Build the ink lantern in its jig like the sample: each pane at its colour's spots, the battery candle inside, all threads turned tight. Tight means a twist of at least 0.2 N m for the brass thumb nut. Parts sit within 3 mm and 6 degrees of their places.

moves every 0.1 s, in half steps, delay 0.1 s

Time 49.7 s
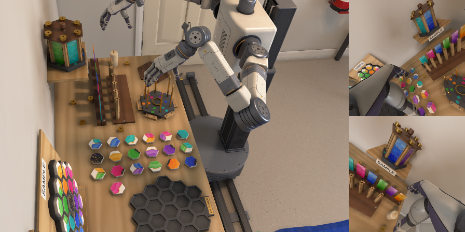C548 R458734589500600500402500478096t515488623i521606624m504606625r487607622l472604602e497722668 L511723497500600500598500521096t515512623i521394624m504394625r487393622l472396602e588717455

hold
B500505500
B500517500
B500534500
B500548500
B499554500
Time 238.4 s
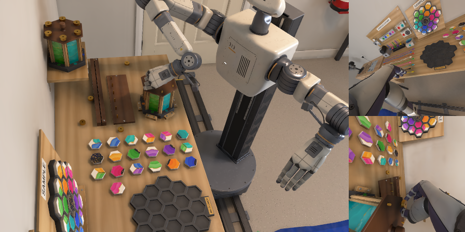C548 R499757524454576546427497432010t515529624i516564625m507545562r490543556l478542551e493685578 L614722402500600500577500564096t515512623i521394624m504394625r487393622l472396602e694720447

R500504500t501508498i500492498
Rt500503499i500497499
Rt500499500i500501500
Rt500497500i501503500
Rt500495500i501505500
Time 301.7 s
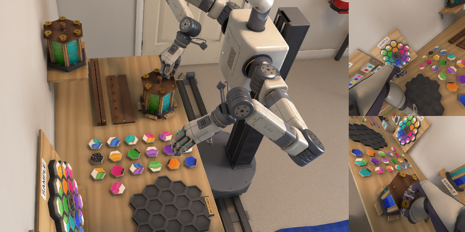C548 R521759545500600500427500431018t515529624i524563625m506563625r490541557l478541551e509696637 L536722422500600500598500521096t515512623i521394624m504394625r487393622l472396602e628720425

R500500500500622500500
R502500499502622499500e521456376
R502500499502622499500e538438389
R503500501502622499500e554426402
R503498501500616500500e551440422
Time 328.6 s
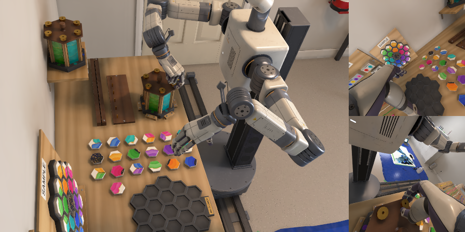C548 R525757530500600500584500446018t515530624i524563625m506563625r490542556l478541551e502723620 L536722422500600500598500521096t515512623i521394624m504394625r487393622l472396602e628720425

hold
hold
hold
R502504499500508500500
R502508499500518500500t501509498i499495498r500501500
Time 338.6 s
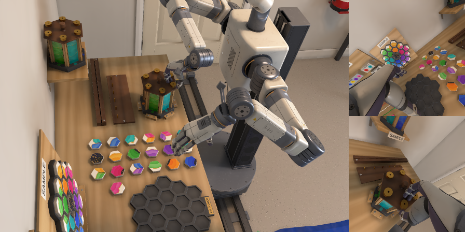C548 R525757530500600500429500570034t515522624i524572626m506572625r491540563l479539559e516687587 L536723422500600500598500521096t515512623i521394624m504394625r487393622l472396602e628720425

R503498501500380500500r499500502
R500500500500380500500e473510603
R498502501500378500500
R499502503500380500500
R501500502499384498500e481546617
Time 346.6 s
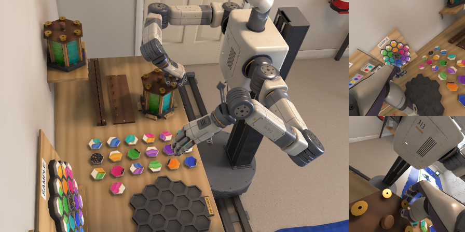C548 R525758530501600500598499521021t515527625i524564625m506563626r490540566l478539560e504723600 L536723422500600500598500521096t515512623i521394624m504394625r487393622l472396602e628720425

R499502503501590502500t500512497i499499499m500498498l501500497
R499500503501612502500r500500497
R501500502501622502500t503510498i499496499m500497499r500500497l501501497e496486611
R503500501500622500500t504508498r500500497
R503500501498616501500l501500498e508460593
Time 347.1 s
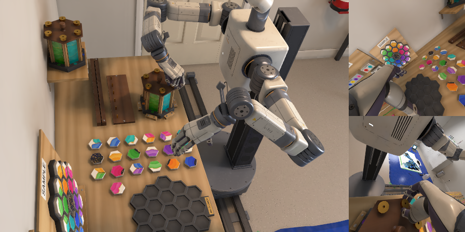C548 R524759530499600501588501452018t513531624i523564625m506562624r490540563l479539557e502723618 L536723422500600500598500521096t515512623i521394624m504394625r487393622l472396602e628720425

R503500501498612501500t505508498r500500497l500500498
R504498500498604501500l500500498e515430556
R504500500497596499500r500501497l500500498
R504500500498590501500l500501498
R504500500500590500500e504466494
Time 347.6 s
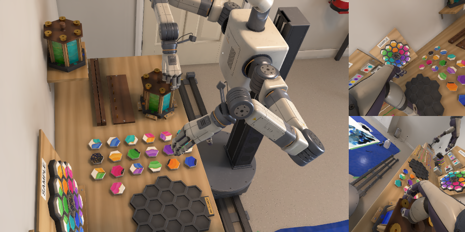C548 R524759530500600501523501403018t513530624i523564625m506562624r490540559l479540553e505710634 L536723422500600500598500521096t515512623i521394624m504394625r487393622l472396602e628720425

R506500498500592500500e497482471
R504500499500598500500r499501499l500501499
R504498499499604503500
R503498497501612502500
R503500497501616502500t505508498r500502499e511456384
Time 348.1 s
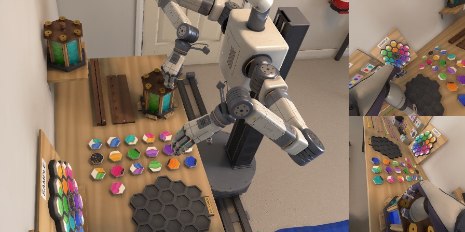C548 R524759531501600500439501421018t514531624i523564625m506562624r490541557l478541551e505702626 L536722423500600500598500521096t515512623i521394624m504394625r487393622l472396602e628720425

R503500497501622502500
R503498497501622504500e528460373
R502498495501622504500e538458382
R500500496501624502500
R499500496501624502500e535484414
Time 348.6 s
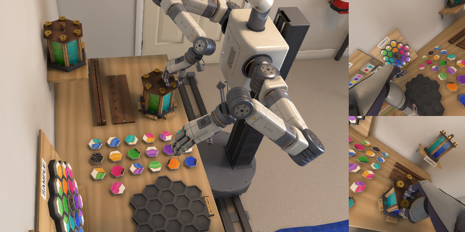C548 R525759531501600500400501509018t515530624i523564625m506563624r490543556l478542551e510693599 L536722422500600500598500521096t515512623i521394624m504394625r487393622l472396602e628720425

R499500496503624501500
R499498498503608501500t502504499i500498499m500498499e522500446
R499500498503580501500t499500500i500499500m500500501e528474466
R497500499501558502500t499497500i500502500m500502500e559418469
R497498499499536503500t500496500i500504500m500504500e560416477
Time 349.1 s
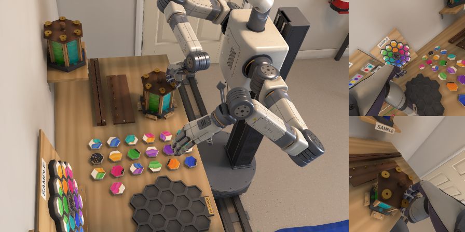C548 R525759530501600501447500585019t515530624i524565625m506563624r490543556l478542551e516691583 L536723422500600500598500521096t515512623i521394624m504394625r487393622l472396602e628720425

R500498500498518501500t501494500i500507500m500507500r500499502l500499501
Rt501494500m500506500r500497503l500499504
Rm500504501r500499505l500499503
Rr500499503l501499505
R500498500500490500500t500499501m500501501r500501505l500500503
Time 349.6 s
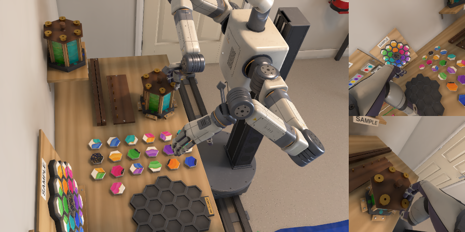C548 R525759530500600500463500593033t515523624i524571625m506570625r490541559l478540554e524680581 L536723422500600500598500521096t515512623i521394624m504394625r487393622l472396602e628720425

R502492499500466500500r500499505l500500503e478520515
R500488500500436500500r500499505l500500502e458544529
R498488501500408500500e453544544
R498490501500390500500
R500492500498382501500l501500501
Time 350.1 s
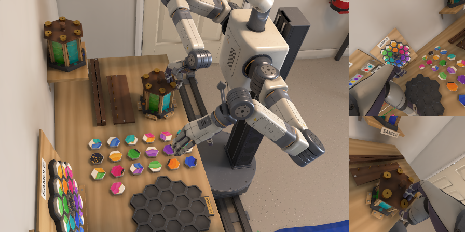C548 R525757530501600500430500572035t515522625i524572625m506571626r490540566l478540558e517686586 L536723422500600500598500521096t515512623i521394624m504394625r487393622l472396602e628720425

R502496499498378501500
R501498502500380500500l500499501e475502596
R499500503500378500500l500499501
R498500501500380500500e474526617
R500500500498380501500
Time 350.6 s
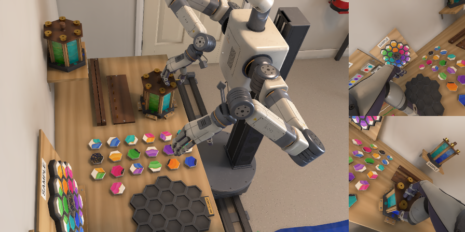C548 R525756530501600501403501477035t515522625i524572625m506571626r490540566l478539559e511687607 L536723422500600500598500521096t515512623i521394624m504394625r487393622l472396602e628720425

R500500500498386501500
R500502500499390498500e490550596
R498502501499398498500
R497500499499406498500
R497500499499410498500
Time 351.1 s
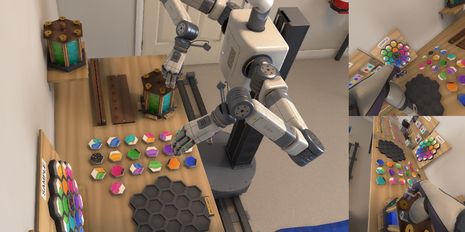C548 R525756530500600501463501407035t515522625i524572625m506571626r490540566l479539560e507698631 L536722422500600500598500521096t515512623i521394624m504394625r487393622l472396602e628720425

R499500498499410498500e484572508
R499500498497410499500e480596488
R498502501500404500500
R498502501500396500500
R499500498500388500500
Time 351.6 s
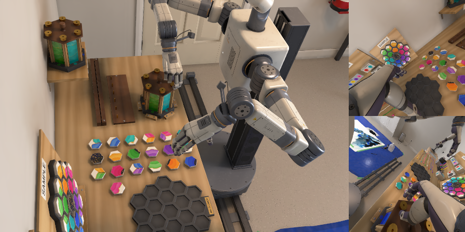C548 R525756530500600500539500408035t515522625i524572625m506571626r490540566l479539560e503716632 L536723422500600500598500521096t515512623i521394624m504394625r487393622l472396602e628720425

R501500497500382500500
R502504499500380500500t500506500i500491501m500494500e498520396
R500510500500378500500
R500516500500388500500t500506499i500496500m500494499e509488400
R500514500501408502500i500498499e512476420
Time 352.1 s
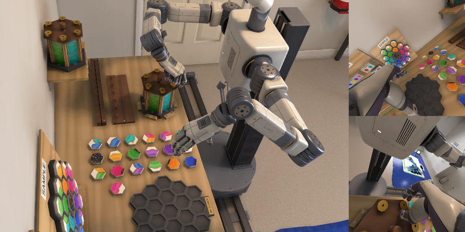C548 R525756530501600500596499472029t515524625i524568626m506569626r490540566l479539560e502725610 L536722422500600500598500521096t515512623i521394624m504394625r487393622l472396602e628720425

R500510500t501505499i500497499m500497499r500500499l500500499e507490457
R500506500501508502500t501509498i499494499m500496499r500500497l501500497e500506504
R500502500501560502500t500511498i499494499e492508550
R499500503501598502500r500500497
R501500502500616500500t501510498i499495499m500497499r500500497l501500497e491496604
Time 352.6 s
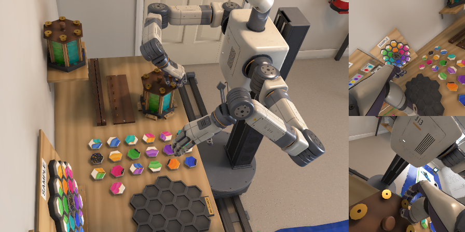C548 R525759530500600500600500505019t515529624i524563625m506563625r490540564l479539557e503723604 L536723422500600500598500521096t515512623i521394624m504394625r487393622l472396602e628720425

R500500500500620500500t503509498r500500497
R500500500500618500500m500496499r500500497e504468606
R500502500498616501500r500500497l500500498
R500500500498608501500
R502500499498600501500
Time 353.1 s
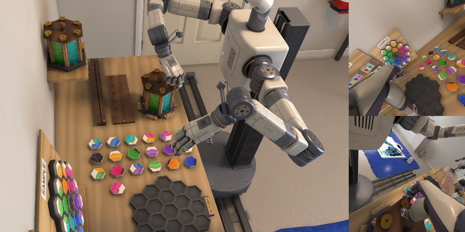C548 R525759530500600501559501419019t514529624i524562625m507563625r491540560l479539554e503718628 L536723422500600500598500521096t515512623i521394624m504394625r487393622l472396602e628721425

R502500499500594500500r500501498l500501498
R502500499500590500500
R502502499500590500500e502470489
R502500499501590502500t504509497m499496498r499501499l500501499
R500500500501598502500
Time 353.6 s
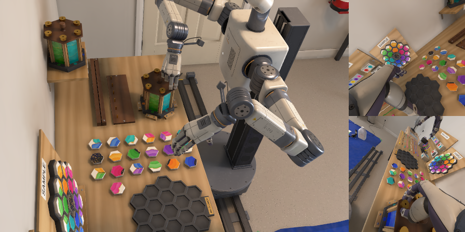C548 R525759530501600500482500402018t514529624i523562625m507563625r491540557l479540552e505705634 L536722422500600500598500521096t515512623i521394624m504394625r487393622l472396602e628720425

R500500500501604502500
R502500499501612502500t503508498i499495498r500502499l500501500
R502500499503618501500e511462380
R502500499503624501500
R502500499503624501500e531460374
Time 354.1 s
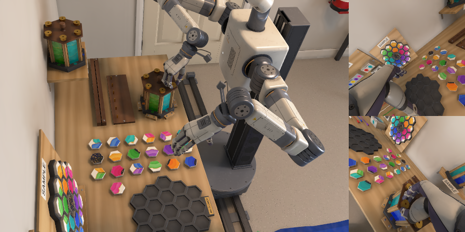C548 R525759530501600499412501453018t516530624i523562625m506564625r490542556l478542551e506698615 L536723422500600500598500521096t515512623i521394624m504394625r487393622l472396602e628720425

R502500499503622501500e538460387
R500500500503622501500
R502500499503622501500t501508499e533490414
R502500499504622500500t501507499
R502498499504602499500t501503499i500498499m500498499e520502452
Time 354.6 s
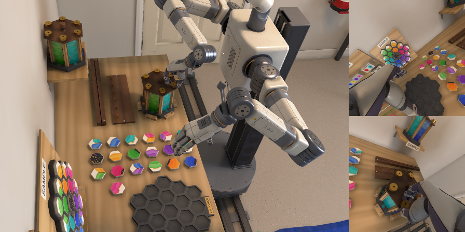C548 R525759530500600499415501552018t516530624i524562625m506563625r490543556l478542551e513692590 L537722422500600500598500521096t515512623i521394624m504394625r487393622l472396602e628720425

R503500501502576499500t501499500i500501500m500501500e532464466
R503500501500552500500t501497500i500503500m500503500e561414470
R503498501500532500500t501495500i499505500m500505500e555424477
Rt501494500i499508500m500506500r500498502l500499501
Rt500495500r500498506l500499503
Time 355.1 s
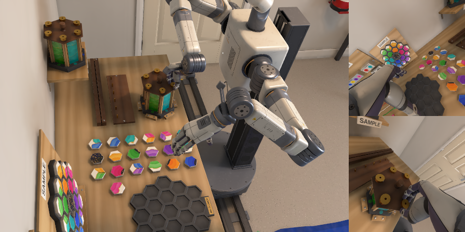C548 R525759530500600500461500592024t516527624i524566625m506566625r490543556l478542551e523681581 L537723422500600500598500521096t515512623i521394624m504394625r487393622l472396602e628720425

Rr500500505l501497504
Rt499499500m501502500r500499503l501498505
R503496501500486500500i501500500r500500502l500500503e491508505
R502490499500464500500r500500502l500500503e475524518
R500488500500434500500r500500502l500500503e457546532
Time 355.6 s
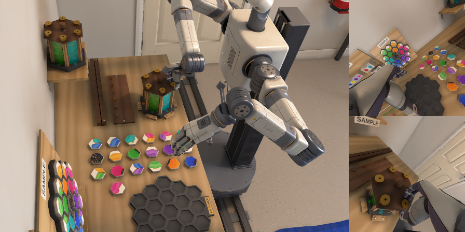C548 R525758530500600500460500592034t515522624i523572625m506571625r490541562l479539556e523681581 L537722422500600500598500521096t515512623i521394624m504394625r487393622l472396602e628720425

R498488501500410500500r500500502e457536544
R498490501500392500500r500500502
R500494500498388501500r500500502e483484567
R502498499498384501500e487478578
R501500502500386500500r500499501e475502591
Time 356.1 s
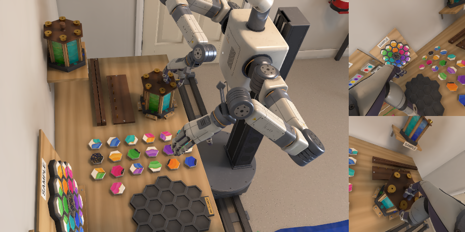C548 R525756530501600500408501538034t515522624i524572625m507572625r490541565l478539559e515686592 L536723422500600500598500521096t515512623i521394624m504394625r487393622l472396602e628720425

R499500503500384500500
R499500503500386500500
R500500500498386501500
R502500499500386500500e481546612
R500500500500390500500
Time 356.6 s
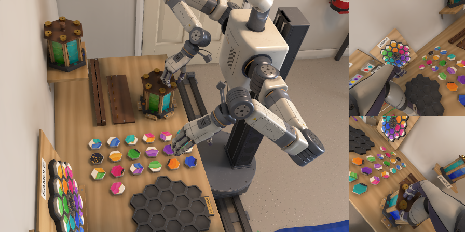C548 R525756530500600501417500445034t515522624i524572625m507572625r490540566l478539559e509690617 L536722422500600500598500521096t515512623i521394624m504394625r487393622l472396602e628720425

R498500501499400498500
R497500499499406498500
R497500499499410498500
R497500499499410498500
R499504498499408498500t500502500e480600493
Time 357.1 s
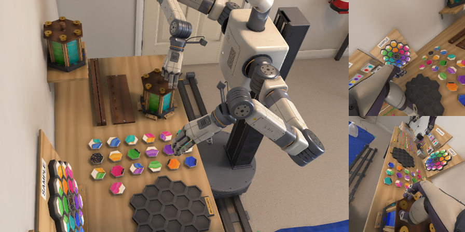C548 R525756530499600501488501401034t515522624i524572625m507572625r490540566l478539559e506702634 L536722422500600500598500521096t515512623i521394624m504394625r487393622l472396602e628720425

R497510499499400498500t501511498i499495499m499496499r500500499l501500499e478618472
R498516501499400498500t500502500i499499500m500499500r499500500l501500500e483604451
R500514500498414501500t501513497i499494499m500494499r500500498l500500499e491556448
R502510499498436501500t499503501i500495501m500494501r500500501l500500501e495528459
R502506499501466502500t500499501i501491501m500490501
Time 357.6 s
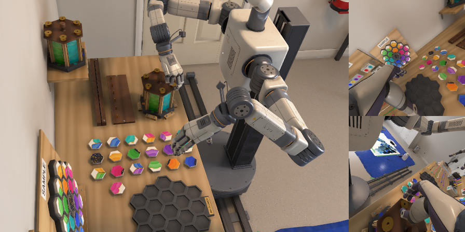C548 R525758530501600500557500418026t515528623i523569625m506570624r490540565l479539559e502723627 L536722422500600500598500521096t515512623i521394624m504394625r487393622l472396602e628720425

Rt499495501i501491501m500491501
R499502498501498502500t500507498i500500499m500499499r500500499l500500499
R498502501t502521493i498498497m499497496r500500497l501500497
R498502501500500500500t503529489i498495496m499495495
R500500500500512500500t502527490i498492497m499492496r500500497l501501497
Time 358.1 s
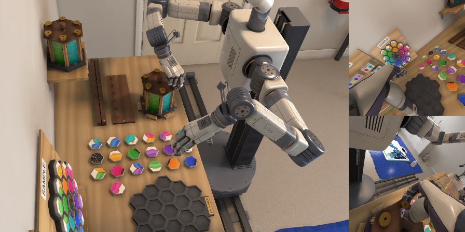C548 R525759530500600500574500432019t516529624i524562625m506563625r490540565l479539558e502725624 L537723422500600500598500521096t515512623i521394624m504394625r487393622l472396602e628720425

R501498497500540500500i499490497m500490496r500500497l501500497
R503498497500566500500t502526490i498487496m500487495
R501498497500580500500t503527490r500500497l500500498
R501498497498582501500t505527490m500486495r500500497l500500498
R499498498498582501500t507525491i498489497m500487495l500500498e509448529
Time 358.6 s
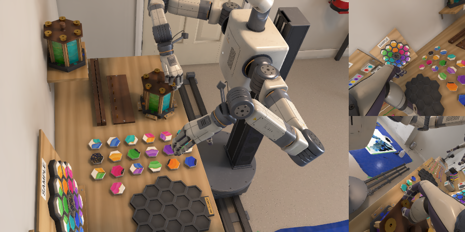C548 R525759530500600501550500414016t512532623i524562624m506564624r490540561l479539555e503721631 L536722422500600500598500521096t515512623i521394624m504394625r487393622l472396602e628720425

R499498498498572501500t508526490r500501498l500501498
R499500498500542500500t509527489i498488496m499485494
R499500498500516500500r499501499
Rr499501499l500501499
hold
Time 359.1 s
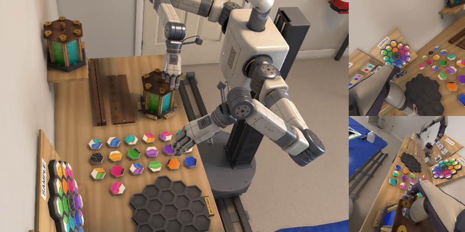C548 R525759530500600500500500400015t511532623i524561625m506564625r490541558l479540552e504713635 L537722422500600500598500521096t515512623i521394624m504394625r487393622l472396602e628720425

R497500499500502500500t510527489r500501499l500501499
R497500499502522499500
R498500501502548499500
R500500500500546500500t510528489r500502499
hold
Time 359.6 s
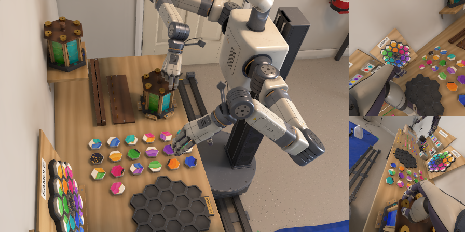C548 R525759530500600500481500402015t512532623i525561625m506563625r490542556l478542551e504711634 L537722422500600500598500521096t515512623i521394624m504394625r487393622l472396602e628720425

hold
R498500501500502500500t511527488
hold
hold
R498500501502528499500t512527488e501480487
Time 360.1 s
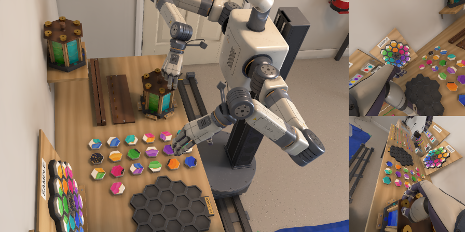C548 R525759530500600500475500403015t512533623i525562625m506564625r490543556l478542551e504710633 L537722422500600500598500521096t515512623i521394624m504394625r487393622l472396602e628720425

R497500499500550500500
R499498498501544502500t511527489i496486495
hold
hold
hold
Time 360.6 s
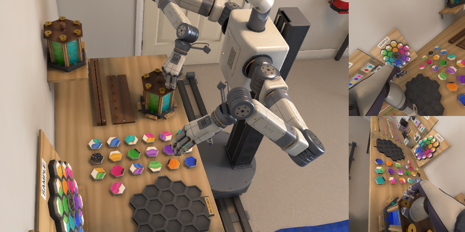C548 R525759530500600500453500411015t514532623i524562625m506564625r490543556l478542551e504707629 L537722422500600500598500521096t515512623i521394624m504394625r487393622l472396602e628720425

R498500501500502500500
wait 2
R498500501500526500500
R498500501500548500500t512528488i497487495m500485493
R498500501500542500500
hold
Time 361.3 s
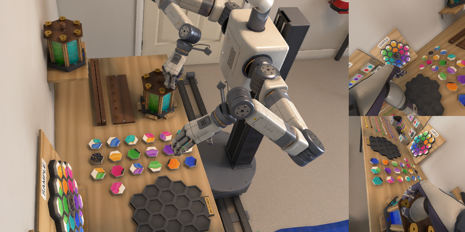C548 R525759530500600500441500419015t514532623i524562625m506564625r490543556l478542551e504705626 L537722422500600500598500521096t515512623i521394624m504394625r487393622l472396602e628720425

R496500501500506500500
hold
hold
R496500501502524499500
R496500501502540499500
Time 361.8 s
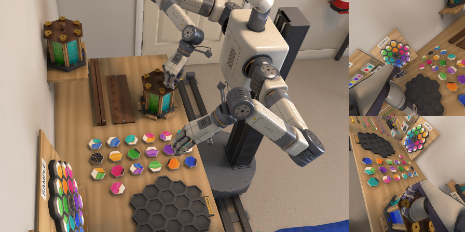C548 R525759530500600499434500424016t514532623i525562625m506564625r490543556l478542551e504705624 L537722422500600500598500521096t515512623i521394624m504394625r487393622l472396602e628720425

R496500501500536500500e504480466
hold
hold
hold
hold
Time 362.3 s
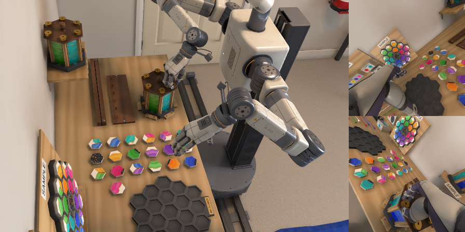C548 R525759530500600499421500438016t514532623i525562625m506564625r490543556l478542551e505702619 L537722422500600500598500521096t515512623i521394624m504394625r487393622l472396602e628720425

R496500501502524499500
R496500501502542499500t513528488
R498500501500536500500
R502500499500516500500
hold
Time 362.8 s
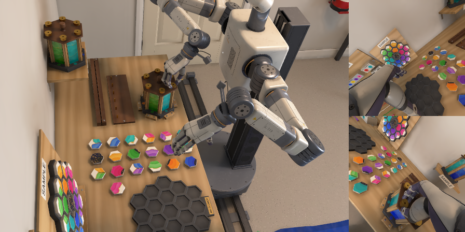C548 R525759530500600500411500454016t514532624i524563625m506562624r490543556l478542551e505701614 L536722422500600500598500521096t515512623i521394624m504394625r487393622l472396602e628720425

Rt513529487i497484494m499488494
hold
R502500495t507515495i498491497m500495498
Rt499500500i499500500m501501500
Rt500498500i500502500m501503500
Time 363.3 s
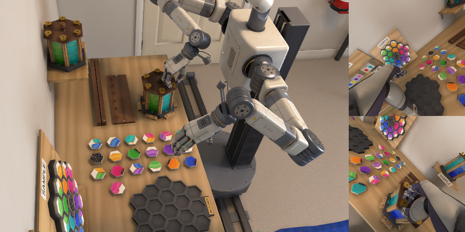C548 R525759531500600500411500455015t515532624i525564625m505560623r490543556l478542551e505700614 L536722423500600500598500521096t515512623i521394624m504394625r487393622l472396602e628720425

Rt500496500i500504500m500505500
Rt501493500i500506500m500508501r500499502l500499501
Rt502493500m500509501r500496503l501497503
Rt501495500i499502500m501505501r500499505l501498505
Rt501499500m501502501r500499503
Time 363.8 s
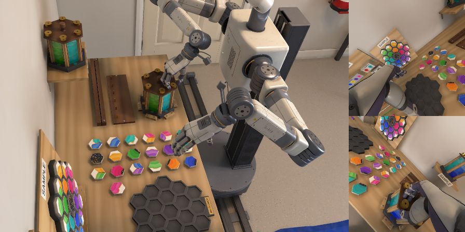C548 R525759530500600500411500455032t515523624i524571625m506569624r490541558l478539553e505700613 L537723422500600500598500521096t515512623i521394624m504394625r487393622l472396602e628720425

Rr500501505l500500503
Rr500499505l500501503
R500490500500498500500t500499500i500501500m500501500r500499505l500500503
R500472500500494500500r500500502
R497462497500472500500r500500501
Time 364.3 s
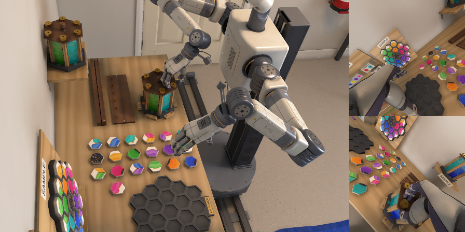C548 R525758530500600500411500455032t515523624i524570625m507570625r490540565l478540558e505700614 L536723422500600500598500521096t515512623i521394624m504394625r487393622l472396602e628720425

R492470490500434500500m500501500l500500501
R486482486500404500500e495532577
R482490486500396500500
R482494486500398500500
R483498485499400498500
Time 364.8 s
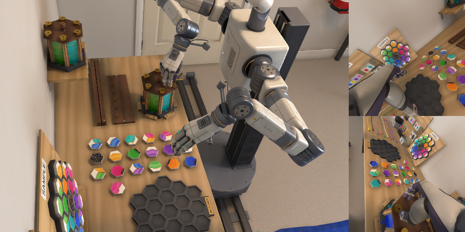C548 R522752528500600501456501410034t515522624i524571625m507572625r490540566l478539559e505704626 L536722423500600500598500521096t515512623i521394624m504394625r487393622l472396602e628720425

R485500484497402499500
R483500485497402499500
R484502487498404501500e489568461
R483504485500400500500e491562437 Le498498501
R483506483500394500500e495548414
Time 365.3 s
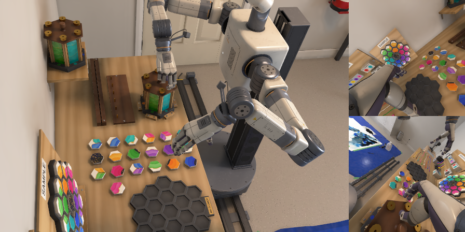C548 R518752524500600500536500407034t515522624i524571625m507572625r490540566l478539559e503718626 L536722422500600500598500521096t515512623i521394624m504394625r487393622l472396602e628720425

R480504482500390500500e501526397
R478506483498388501500e508512388
R483514485498402501500e512502399
R489524489500424500500
R494528496501452502500
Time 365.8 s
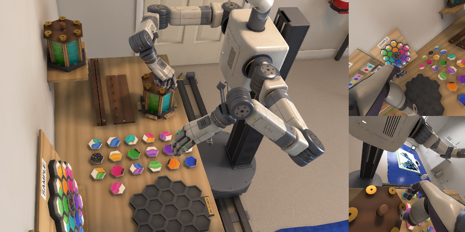C548 R514754520501600500595499469034t515522624i524571625m507572625r490540566l478539559e503725603 L536723422500600500598500521096t515512623i521394624m504394625r487393622l472396602e628720425

R496528500t500501500i500498500m500498500
R499522503t500509500i500496500m500495500
Ri500496500
R500502500t500503500i500496500m500495500
Rt500497500i500496500m500495500
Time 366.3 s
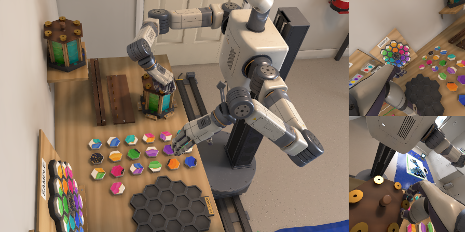C548 R513759520500600500599500483025t515527624i524567625m507567625r490540566l478539559e505727597 L536722422500600500598500521096t515512623i521394624m504394625r487393622l472396602e628721425

Ri500496500
Rt500503500i500500499m499500500
Rt500509499i500499499m500499499r500500498l501500499
Rt501512498i499498499m500498499r500500497l501500497
Rm500497499
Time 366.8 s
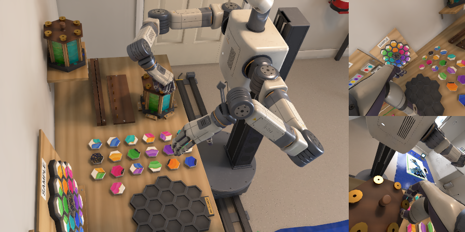C548 R513759520500600500598500483022t515527624i524564624m506564625r490540565l479539559e505727597 L536722422500600500598500521096t515512623i521394624m504394625r487393622l472396602e628721425

R502500499500498500500t501510498i500497500m500497499r500500497
Rr500500497l501500498
Rm500496499l501501498
Rr500500497l500500498
Rr500500497l500500498
Rl500500498
